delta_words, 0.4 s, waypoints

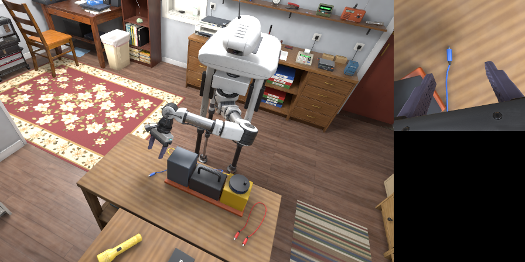R -128 822 724, -29 91 -29, -72 0 70, 72. Base. Camera 1807, 6 68 73, 100 -9 0

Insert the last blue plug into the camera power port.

R left 24 down 68 near 19 cw 1
